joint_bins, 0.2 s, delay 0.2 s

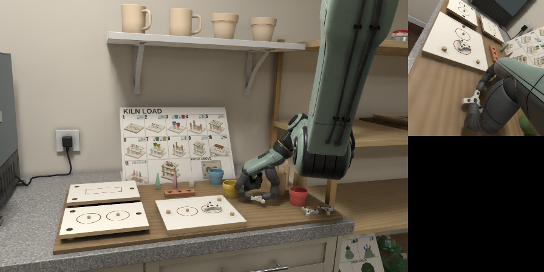R joints 88 22 73 37 -95 -89, 222 -500 27, -1 0 -100, 100 9 -1, 17, tips 23 31 129, 23 81 130, 8 53 78, -13 50 70. Torso joints 825. Base. Camera 176 490 426, 21 -96 -20, -97 -22 4

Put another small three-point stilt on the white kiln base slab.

114 109 158 119 148 173 4 128 128 128 128 128 128 128 128 128 128 129 127 128 128 128 128
